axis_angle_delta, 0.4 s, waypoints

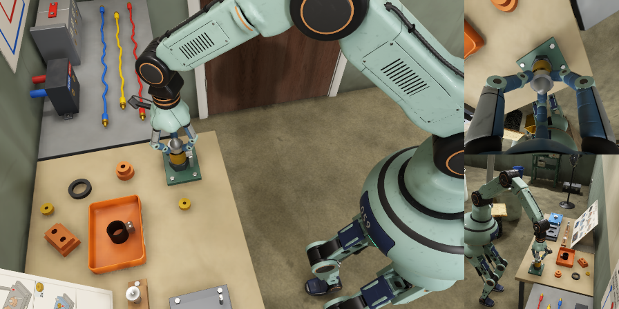R 496 -271 98, 0 0 -100, -88 -48 0, 31, tips 0 -23 146, 21 12 146, -20 13 146. Base. Camera 483 319 794, -13 -60 -79, -98 22 0

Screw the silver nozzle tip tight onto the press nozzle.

position: -0.1 -0.1 0.1; rotation: 0.00 0.00 -1.00 15.6; gripper: 3.5; thumb: 0.0 -0.4 0.0; index: 0.3 0.1 0.0; middle: -0.3 0.2 0.0
base: 0.0 0.0 0.0
